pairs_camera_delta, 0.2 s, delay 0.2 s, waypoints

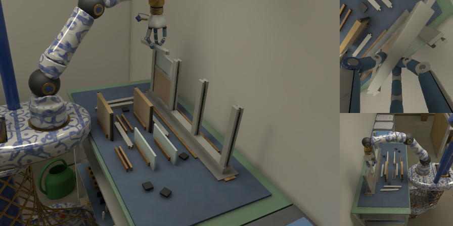R -62 -325 1459, -2 82 58, 75 -37 55, 11, tips 0 -28 146, 5 4 146, -5 4 145. Base. Camera 818, 9 -85 -51

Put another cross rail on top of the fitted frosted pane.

position x=+38 y=-6 z=+1 rotation rx=-1.1 ry=+8.4 rz=+4.2 grip=+19 thumb thumb_x=+0 thumb_y=+32 thumb_z=-17 index index_x=-33 index_y=-20 index_z=-35 middle middle_x=+33 middle_y=-20 middle_z=-35 | base forward=+0 left=+0 turn_left=+0.0
